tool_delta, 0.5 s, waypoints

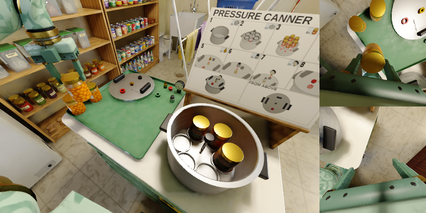R 435 273 30, -1 100 1, 100 1 8, 110. L -314 235 368, 0 100 0, 97 0 25, 62. Base. Head 21 46. Camera 473, 0 72 70, 100 0 0

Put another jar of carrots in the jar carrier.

R500500500500500500500 L372641493500500520490 B500500500
